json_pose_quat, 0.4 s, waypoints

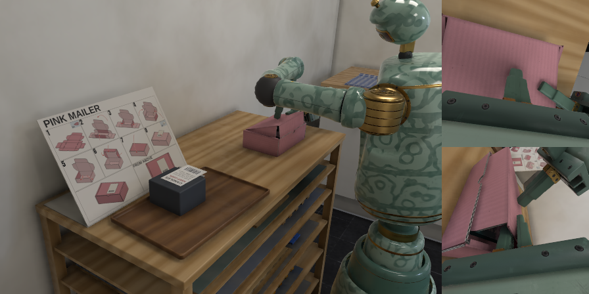R 487 -153 100, 45 86 -22, 34 6 94, 8. L 510 -87 113, 27 -18 -95, -6 -98 17, 0. Base. Camera -126 1254 606, 51 -76 -39, -83 -56 2
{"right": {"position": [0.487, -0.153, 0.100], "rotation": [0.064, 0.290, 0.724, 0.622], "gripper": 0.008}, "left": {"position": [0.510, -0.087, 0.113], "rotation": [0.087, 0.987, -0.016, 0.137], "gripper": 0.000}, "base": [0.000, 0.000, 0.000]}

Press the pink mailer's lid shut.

{"right": {"position": [0.488, -0.153, 0.101], "gripper": 0.022}, "left": {"position": [0.509, -0.087, 0.109], "rotation": [0.085, 0.987, -0.016, 0.135]}}
